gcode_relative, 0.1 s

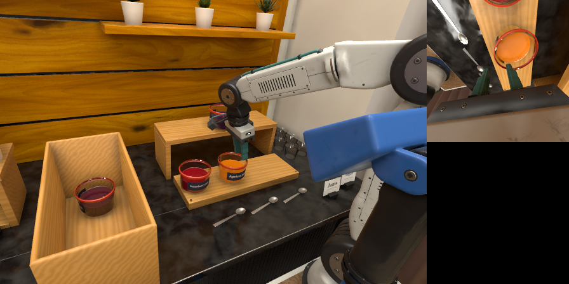R 641 52 164, -1 -22 -98, 100 -3 0, 36. Camera 64 482 586, 77 -42 -48, -45 -89 7

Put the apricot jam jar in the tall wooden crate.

G91 G1 X-0.2 Y-0.5 Z-4.7
